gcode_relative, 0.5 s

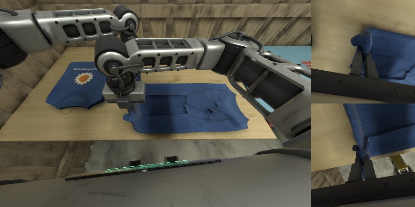R 308 60 930, 0 0 -100, -9 -100 0, 8. L 487 43 928, 1 0 -100, -9 -100 0, 7. Base. Head -6 57. Camera 109 -7 1263, 54 -5 -84, -10 -99 0

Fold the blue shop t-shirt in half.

T1 G91 G1 X-3.6 Y-46.4 Z47.6 A0.0 B0.0 C0.0 S5.8
T2 G91 G1 X-4.7 Y-45.0 Z46.9 A-0.2 B-1.8 C0.1 S5.8
